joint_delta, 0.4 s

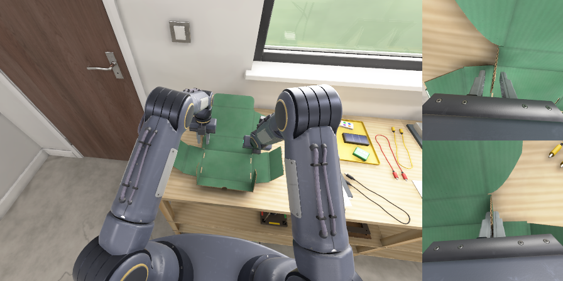R joints -27 60 -28 97 -25 5 38, 585 -129 48, 46 -1 -89, -3 -100 0, 2. L joints -21 69 -26 61 6 63 6, 585 102 62, -13 1 -99, -2 -100 0, 28. Torso joints 559. Base. Head 6 52. Camera 49 8 766, 61 6 -79, 11 -99 0

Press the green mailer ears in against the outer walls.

R496502494502501493502498 L500503499497500490500500 E500500
